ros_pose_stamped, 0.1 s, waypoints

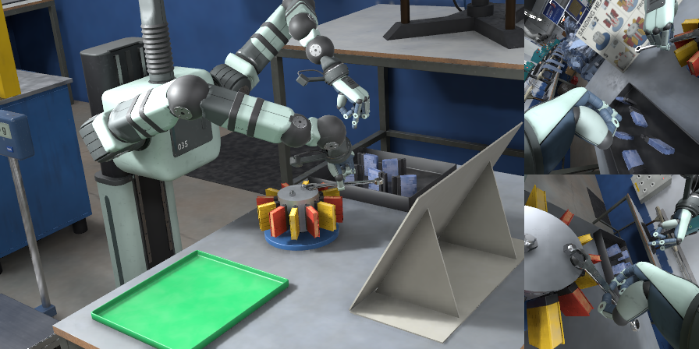R 531 54 103, 9 13 -99, -48 87 7, 3, tips 15 27 90, 15 48 91, 5 37 53, -8 36 47. L 446 246 180, 0 1 -100, -100 3 0, 0, tips 18 -37 68, 15 -40 105, 5 -37 63, -8 -33 56. Base. Camera 1416 -1276 784, -60 71 -37, 79 61 -9
right_pose: {position: {x: 0.5308, y: 0.0545, z: 0.1035}, orientation: {x: -0.244, y: 0.966, z: 0.054, w: 0.062}}
right_gripper: {position: 0.0027}
right_thumb: {thumb_x: 0.0149, thumb_y: 0.0273, thumb_z: 0.0899}
right_index: {index_x: 0.0155, index_y: 0.0478, index_z: 0.0913}
right_middle: {middle_x: 0.0052, middle_y: 0.0374, middle_z: 0.0527}
right_ring: {ring_x: -0.0083, ring_y: 0.0359, ring_z: 0.0471}
left_pose: {position: {x: 0.4459, y: 0.2465, z: 0.1801}, orientation: {x: -0.697, y: 0.717, z: 0.003, w: 0.004}}
left_gripper: {position: 0.0000}
left_thumb: {thumb_x: 0.0179, thumb_y: -0.0368, thumb_z: 0.0675}
left_index: {index_x: 0.0147, index_y: -0.0405, index_z: 0.1047}
left_middle: {middle_x: 0.0051, middle_y: -0.0369, middle_z: 0.0626}
left_ring: {ring_x: -0.0079, ring_y: -0.0334, ring_z: 0.0559}
base: {forward: 0.0000, left: 0.0000, turn_left: 0.000}

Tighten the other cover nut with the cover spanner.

right_pose: {position: {x: 0.5282, y: 0.0521, z: 0.1049}, orientation: {x: -0.245, y: 0.966, z: 0.055, w: 0.066}}
right_gripper: {position: 0.0000}
right_thumb: {thumb_x: 0.0161, thumb_y: 0.0383, thumb_z: 0.0847}
right_index: {index_x: 0.0174, index_y: 0.0378, index_z: 0.0854}
right_middle: {middle_x: 0.0052, middle_y: 0.0374, middle_z: 0.0526}
right_ring: {ring_x: -0.0082, ring_y: 0.0351, ring_z: 0.0479}
left_pose: {position: {x: 0.4456, y: 0.2460, z: 0.1803}, orientation: {x: -0.693, y: 0.721, z: 0.002, w: 0.006}}
left_thumb: {thumb_x: 0.0179, thumb_y: -0.0368, thumb_z: 0.0676}
left_index: {index_x: 0.0147, index_y: -0.0406, index_z: 0.1048}
left_middle: {middle_x: 0.0047, middle_y: -0.0361, middle_z: 0.0634}
left_ring: {ring_x: -0.0079, ring_y: -0.0334, ring_z: 0.0558}
